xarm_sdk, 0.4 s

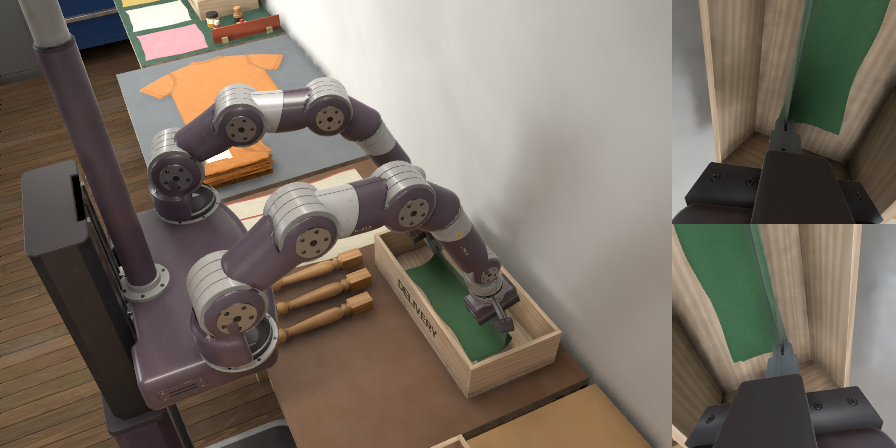R 590 -184 874, 32 0 -95, 95 1 32, 2. L 585 83 871, 31 0 -95, -95 0 -31, 2. Base. Camera 12 -864 1923, 25 71 -66, 92 -38 -6
right.set_servo_cartesian([590.5, -183.9, 873.6, 161.1, 0.2, 90.6])
right.set_gripper_position(21)
left.set_servo_cartesian([585.3, 83.0, 870.6, -161.8, 0.1, -89.9])
left.set_gripper_position(22)
base.move(0.0, 0.0, 0.0)

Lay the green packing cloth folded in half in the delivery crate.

right.set_servo_cartesian([613.8, -185.0, 842.8, 160.7, 0.3, 90.5])
right.set_gripper_position(10)
left.set_servo_cartesian([608.9, 82.1, 840.5, -161.3, 0.0, -89.9])
left.set_gripper_position(12)
base.move(0.1, -0.1, 0.0)
